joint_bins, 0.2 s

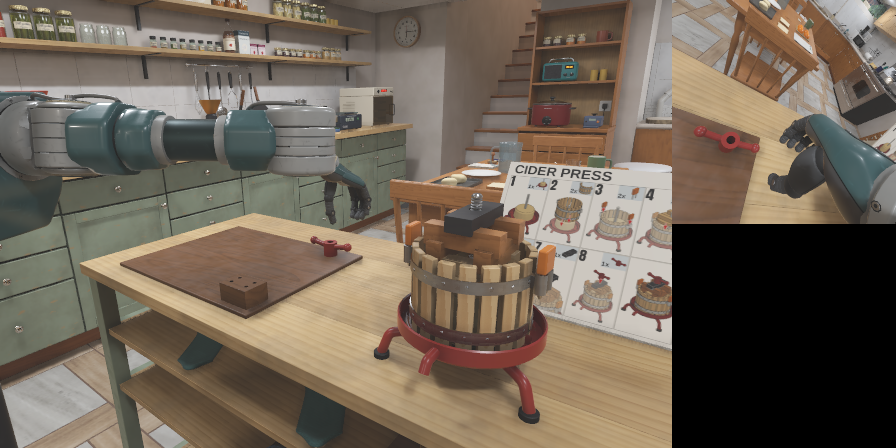R joints 82 83 -87 105 54 -68 66, 519 -456 135, 0 0 -100, 80 -60 0, 50, tips 15 15 124, 21 79 125, 4 80 125, -13 80 121, -28 81 109. Torso joints 643. Base. Camera -463 -725 414, 92 27 -28, 28 -96 -3

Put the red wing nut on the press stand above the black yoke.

133 108 114 113 132 145 115 131 128 128 128 128 128 128 128 128 128 128 128 128 128 128 128 126 128 128 128
